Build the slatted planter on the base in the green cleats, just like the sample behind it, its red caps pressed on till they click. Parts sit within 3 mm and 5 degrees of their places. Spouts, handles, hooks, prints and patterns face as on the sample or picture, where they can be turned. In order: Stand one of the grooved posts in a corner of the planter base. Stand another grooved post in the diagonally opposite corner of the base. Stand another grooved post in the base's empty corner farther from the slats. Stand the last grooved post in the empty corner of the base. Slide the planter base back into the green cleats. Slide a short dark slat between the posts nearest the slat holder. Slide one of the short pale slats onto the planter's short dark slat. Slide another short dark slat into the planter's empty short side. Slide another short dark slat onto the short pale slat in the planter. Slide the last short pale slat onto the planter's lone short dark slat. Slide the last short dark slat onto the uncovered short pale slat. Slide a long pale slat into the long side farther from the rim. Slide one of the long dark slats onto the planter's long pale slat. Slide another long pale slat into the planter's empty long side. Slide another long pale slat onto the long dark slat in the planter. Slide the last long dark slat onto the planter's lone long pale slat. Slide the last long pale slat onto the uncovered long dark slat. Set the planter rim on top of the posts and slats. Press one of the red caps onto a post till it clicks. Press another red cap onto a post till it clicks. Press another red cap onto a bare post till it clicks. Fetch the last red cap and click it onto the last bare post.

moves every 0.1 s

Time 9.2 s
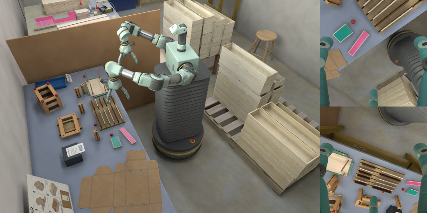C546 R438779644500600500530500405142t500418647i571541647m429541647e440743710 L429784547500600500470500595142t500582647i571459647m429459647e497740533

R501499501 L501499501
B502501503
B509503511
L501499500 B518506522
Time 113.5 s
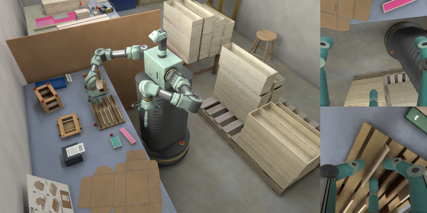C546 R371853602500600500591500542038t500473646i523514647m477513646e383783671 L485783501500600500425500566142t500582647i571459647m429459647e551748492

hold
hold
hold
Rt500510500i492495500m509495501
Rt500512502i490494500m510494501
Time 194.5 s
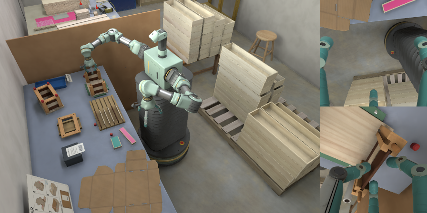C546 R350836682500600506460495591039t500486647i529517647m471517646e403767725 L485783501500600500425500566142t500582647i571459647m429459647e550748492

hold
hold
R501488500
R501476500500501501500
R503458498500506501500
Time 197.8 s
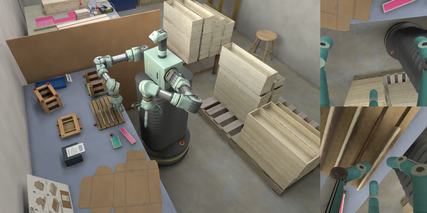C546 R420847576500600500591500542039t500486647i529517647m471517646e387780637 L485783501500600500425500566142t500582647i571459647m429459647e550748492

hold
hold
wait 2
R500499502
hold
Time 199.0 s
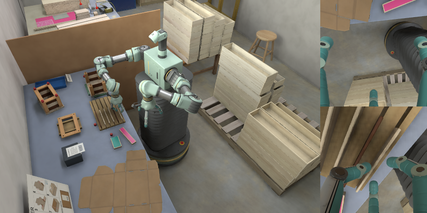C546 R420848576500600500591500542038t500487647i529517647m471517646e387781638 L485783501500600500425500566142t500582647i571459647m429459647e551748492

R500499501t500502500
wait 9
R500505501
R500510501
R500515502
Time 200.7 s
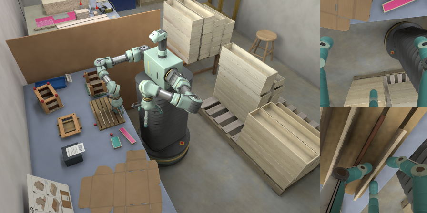C546 R420854576500600500591500542037t500488647i529517647m471517646e387784638 L485783501500600500425500566142t500582647i571459647m429459647e551748492

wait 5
R500498500
hold
hold
hold
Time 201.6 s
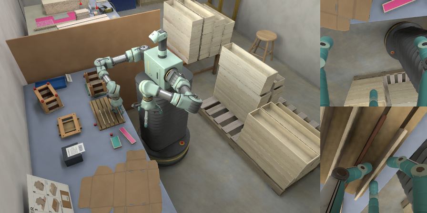C546 R420853576500600500591500542037t500488647i529517647m471517646e387784638 L485783501500600500425500566142t500582647i571459647m429459647e551748492

Rt500507498i492495500m509495500
Ri489493500m511494501
Ri489493500m511494500
Ri492495500m507496500
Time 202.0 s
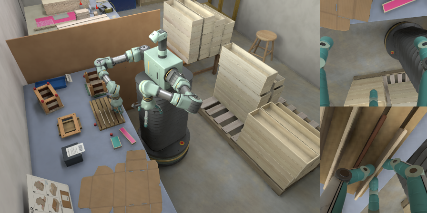C546 R420853576500600500591500542021t500493645i521512648m480512647e387784638 L485783501500600500425500566142t500582647i571459647m429459647e551748492

Rt500504498i489494498m509494498
Rt500506497i487492496m511492497
Rt500508497i485490495m513490496
Rt500510496i487489494m513490495
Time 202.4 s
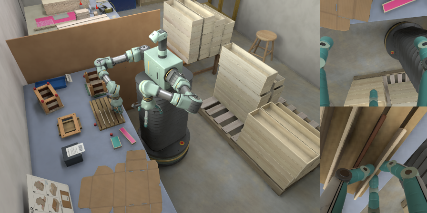C546 R420853576500600500591500542013t500493646i515510648m484510648e387784638 L485783501500600500425500566142t500582647i571459647m429459647e551748492

Rt500511495i489489492m512490493
Rt500512494i493490494m509491493
R500500501
hold
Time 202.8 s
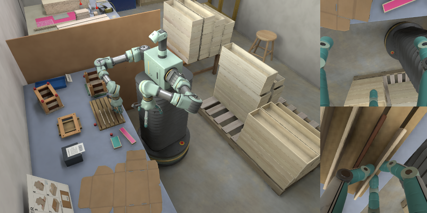C546 R420853576500600500591500542013t500494646i515510647m484510647e387784638 L485783501500600500425500566142t500582647i571459647m429459647e550748492

hold
hold
hold
R501500502
hold
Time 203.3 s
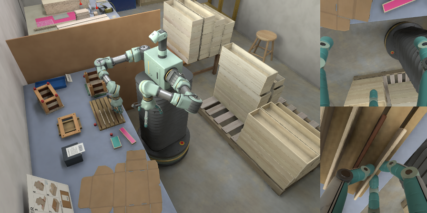C546 R420853576500600500591500542013t500494646i515510647m484510647e387784638 L485783501500600500425500566142t500582647i571459647m429459647e550748492

hold
hold
R500490502
R500478502
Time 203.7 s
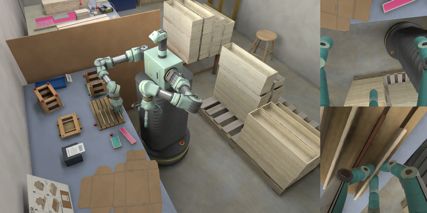C546 R420853576500600500591500542013t500494646i515510647m484510647e387784638 L485783501500600500425500566142t500582647i571459647m429459647e551748492

R497462506
R493452513
R483454527
R474462541
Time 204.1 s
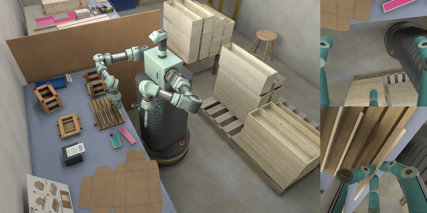C546 R418839579500600500591500542013t500494646i515510647m484510647e385775642 L485783501500600501425500566142t500582647i571459647m429459647e551748492

R467471551
R464475554
R464476554
R465476554
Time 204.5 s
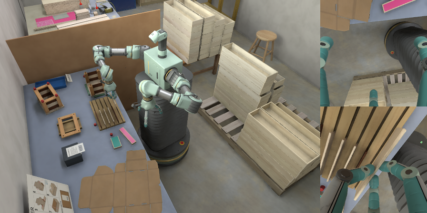C546 R408831595500600500591500542013t500494646i515510647m484510647e382768664 L485783501500600500425500566142t500582647i571459647m429459647e551748492

R467476555
R467475555
R468476556
R469475556
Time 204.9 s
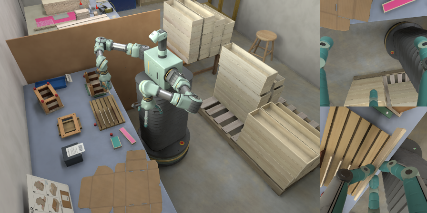C546 R395822616500600500591500542013t500494646i515510647m484510647e385763686 L485783501500600500425500566142t500582647i571459647m429459647e551748492

R470476557
R471476557
R472476558
R473476558
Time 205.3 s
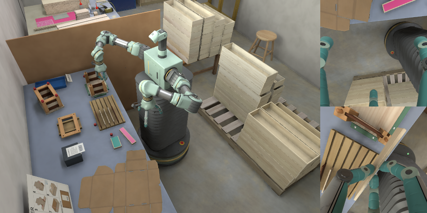C546 R385814636500600500591500542013t500494646i515510647m484510647e392761706 L485783501500600500425500566142t500582647i571459647m429459647e551748492

R474476558
R474479558
R475491557
R476507554
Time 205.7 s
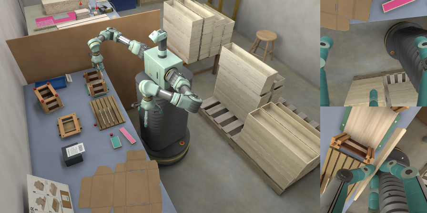C546 R376807656500600499591500542013t500494646i515510647m484510647e401762721 L485783501500600500425500566142t500582647i571459647m429459647e550748492

R483526540
R490537525
R496537510
R499530503
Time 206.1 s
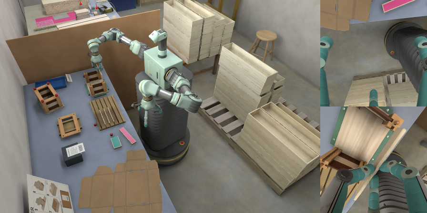C546 R372816667501600500591500542013t500494646i515510647m484510647e406768728 L485783501500600500425500566142t500582647i571459647m429459647e550748492

R501520500
R502513500
hold
hold
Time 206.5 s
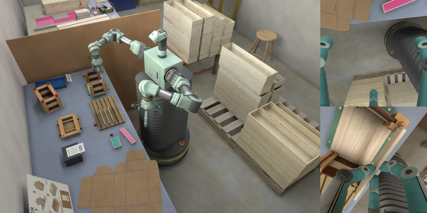C546 R371824667500600500591500542013t500494646i515510647m484510647e406770728 L485783501500600500425500566142t500582647i571459647m429459647e550748492

R501499500
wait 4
R501498499
hold
hold
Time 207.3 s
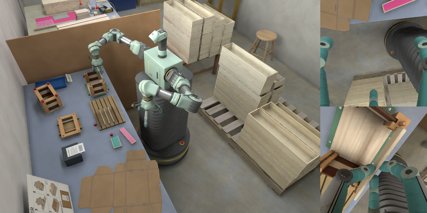C546 R371824667500600500591500542013t500494646i515510647m484510647e406769728 L485783501500600500425500566142t500582647i571459647m429459647e550748492

hold
R502499501502501503500
R503500501503501505500
R503502500503501505500
R502504500502501503500
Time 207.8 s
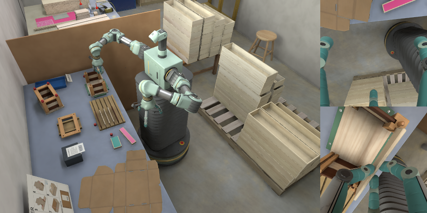C546 R372824667497600502591502541013t500494646i515510647m484510647e406769728 L485783501500600500425500566142t500582647i571459647m429459647e550748492

R502504499502500501500
R502504498
R502502498500500500500
R501501499
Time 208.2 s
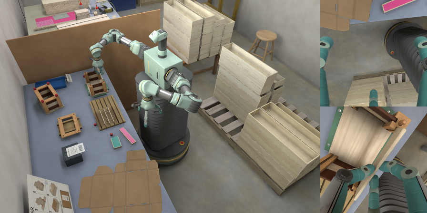C546 R372826666495600505591502541013t500494646i515510647m484510647e405770727 L485783501500600500425500566142t500582647i571459647m429459647e550748492

R501501500497500499500
R501502501497500499500
R501504502496500498500
R500506503
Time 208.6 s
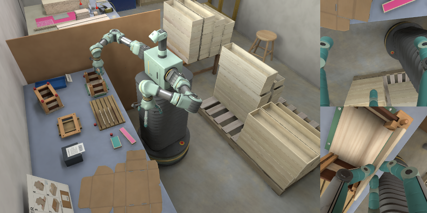C546 R372827666497600501591503541013t500494646i515510647m484510647e406770728 L485783501500600500425500566142t500582647i571459647m429459647e550748492

R500512502498500499500
R500518502
R501526501
R501532501
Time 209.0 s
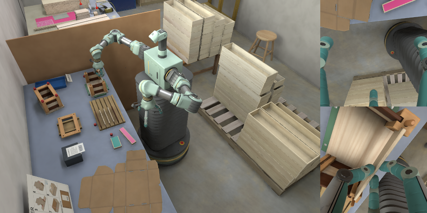C546 R372833667498600500591502541013t500494646i515510647m484510647e406772729 L485783501500600500425500566142t500582647i571459647m429459647e550748492

R501536500e497505496
R501536500e497504495
R501532500e495504495
R501526500e496504495
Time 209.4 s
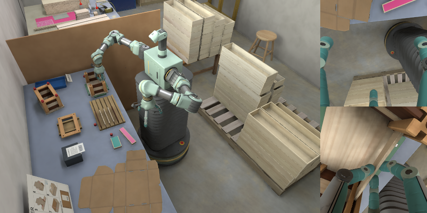C546 R372845667498600500591502541013t500494646i515510647m484510647e406774728 L485783501500600500425500566142t500582647i571459647m429459647e550748492

R501518500
R501511500
hold
R501501501
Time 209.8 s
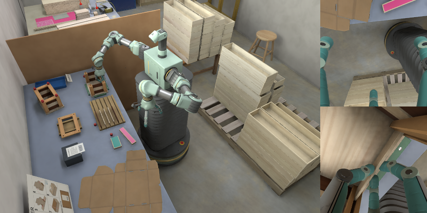C546 R372851667498600500591502541013t500494646i515510647m484510647e405775727 L485783501500600500425500566142t500582647i571459647m429459647e550748492

hold
hold
hold
Rt500489500i510506500m490506500
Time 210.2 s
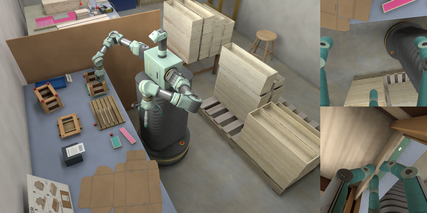C546 R372852667497600500591503541013t500494646i515510647m484510647e405775728 L485783501500600500425500566142t500582647i571459647m429459647e550748492

Rt500489498i509505498m491505498
Rt500489498
Rt500487498i511506499m490506499
Rt500483501i506503501m494503501
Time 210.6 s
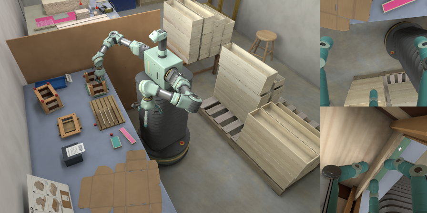C546 R372852667497600500591502541036t500481644i524515645m475515645e405775728 L485783501500600500425500566142t500582647i571459647m429459647e550748492

Rt500487502i503501501m497501501
Rm500499501
hold
hold
R501488500t500500501
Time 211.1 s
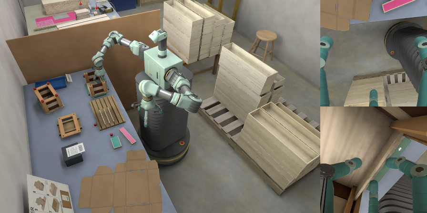C546 R372852667497600500591502541048t500468646i528516646m472516646e405775728 L485783501500600500425500566142t500582647i571459647m429459647e550748492

R501476500
R501458500
R501445500
R501435499
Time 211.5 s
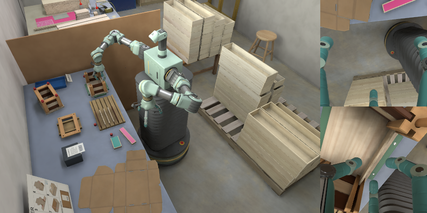C546 R372838667497600499591503541048t500468647i528516646m472516646e406773729 L485783501500600500425500566142t500582647i571459647m429459647e550748492

R501432496
R503437484
R504447469501500499500e481476474
R506470452e473475460
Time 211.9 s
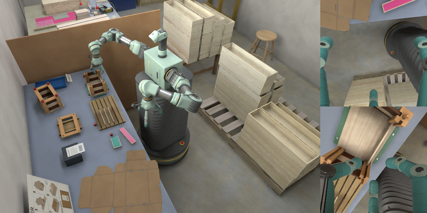C546 R372819662497600499591503541048t500468647i528516646m472516646e404767726 L485783501500600500425500566142t500582647i571459647m429459647e550748492

R507492441
R508511435500500499500
R509519434
R509521435
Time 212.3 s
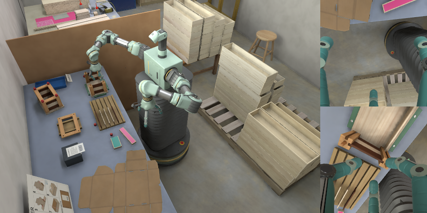C546 R374819641499600500591501541048t500468647i528516646m472516646e393762709 L485783501500600500425500566142t500582647i571459647m429459647e550748492

R509521436
R508521436
R508522435
R508522435
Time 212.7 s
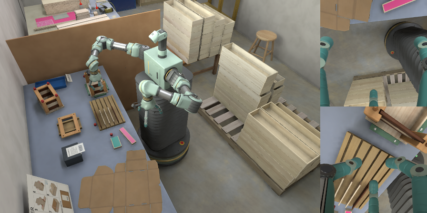C546 R376827619499600500591501541048t500468647i528516646m472516646e385764689 L485783501500600500425500566142t500582647i571459647m429459647e551748492

R508521435500499500500
R508521436
R508521436
R508522436499500500500
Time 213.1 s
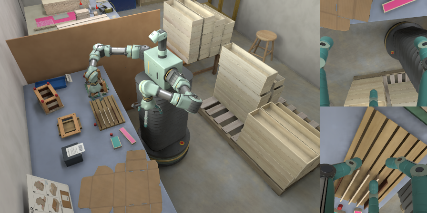C546 R378836593499600501591500542048t500468647i528516646m472516646e382769666 L485783501500600500425500566142t500582647i571459647m429459647e551748492

R508521436
R508521436
R508520438499500500500
R507518444
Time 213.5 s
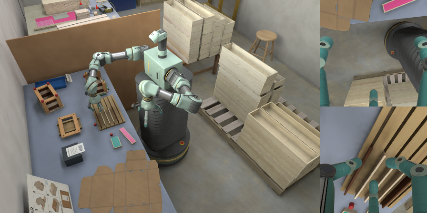C546 R380844571500600501591500542048t500468647i528516646m472516646e385774643 L485783501500600500425500566142t500582647i571459647m429459647e551748492

R506515453
R505511467499500500500
R503507479
R502503490
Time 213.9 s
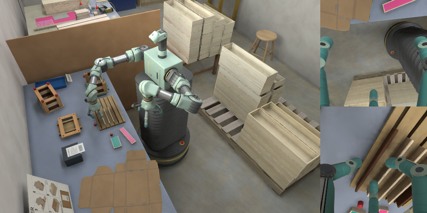C546 R381848559500600500591500541048t500468647i528516646m472516646e390778629 L485783501500600500425500566142t500582647i571459647m429459647e551748492

hold
R501499500
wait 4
R500499503
R499499503
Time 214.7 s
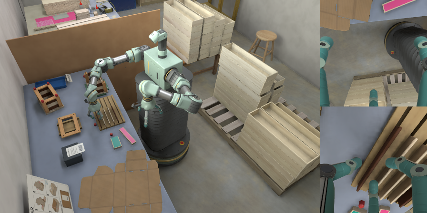C546 R381848558500600500591500542048t500468647i528516646m472516646e391778628 L485783501500600500425500566142t500582647i571459647m429459647e551748492

hold
hold
hold
R501504502
R501510502
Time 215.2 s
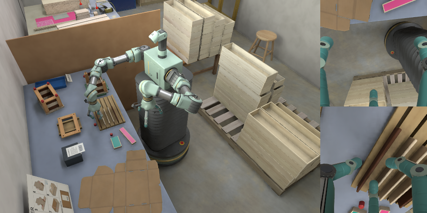C546 R381848558500600500591500541048t500468647i528516646m472516646e391778628 L485783501500600500425500566142t500582647i571459647m429459647e551748492

R501514502
R501514501
R500508501
hold
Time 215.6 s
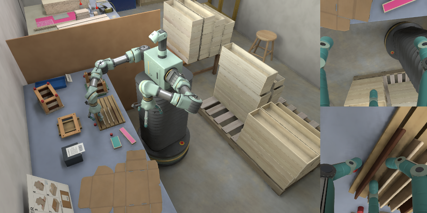C546 R381853558500600500591500542048t500468647i528516646m472516646e391782628 L485783501500600500425500566142t500582647i571459647m429459647e551748492

hold
R501499502
hold
Rt500510500i491494501m508495501
Rt500514502i490494501m510494501
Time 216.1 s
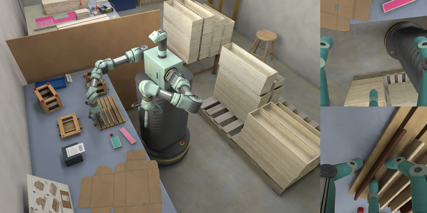C546 R381854558500600500591500542040t500473647i524514647m475514647e391782628 L485783501500600500425500566142t500582647i571459647m429459647e551748492

Rt500515501i490494500m510494500
Rt500517498
Rt500515496
hold
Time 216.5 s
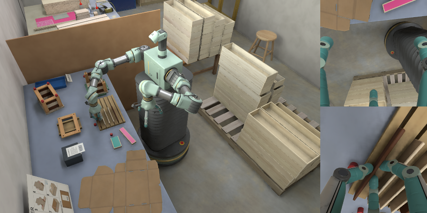C546 R381854558500600500591500542017t500492646i517510647m483511647e391782628 L485783501500600500425500566142t500582647i571459647m429459647e551748492

Rt500507498m501499500
Rt500509496i499498499m502498499
Rt500512495i499496499m502496499
Rt500513494i499494499m503494499
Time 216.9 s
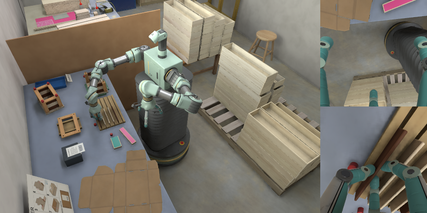C546 R381854558500600500591500542015t500495646i517512647m483512647e391782628 L485783501500600500425500566142t500582647i571459647m429459647e551748492

Rt500512493i499492498m503492498
Ri498490498m504489497
Rt500510492i498488497m504487496
hold
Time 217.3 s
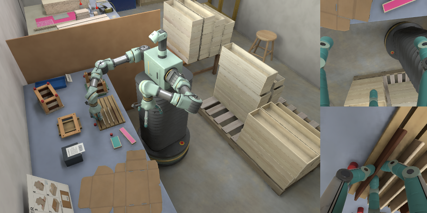C546 R381853558500600500591500542014t500495645i517511647m483511647e391782628 L485783501500600500425500566142t500582647i571459647m429459647e551748492

R500497501
R500489501
R500477502
R500460504
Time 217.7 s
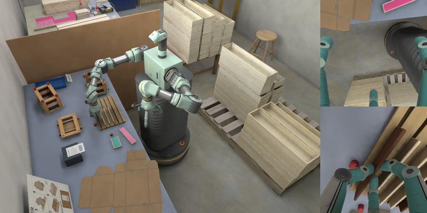C546 R381849558500600500591500541014t500493645i517509647m483509647e391780628 L485783501500600500425500566142t500582647i571459647m429459647e551748492

R499449510
R498449525
R496457543
R494469557
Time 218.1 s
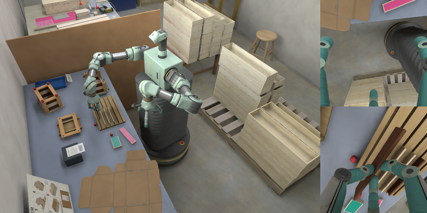C546 R380833567500600500591501542014t500493645i517509647m483509647e388769636 L485783501500600501425500566142t500582647i571459647m429459647e551748492

R493479564
R493484567
R493486568
R494486567
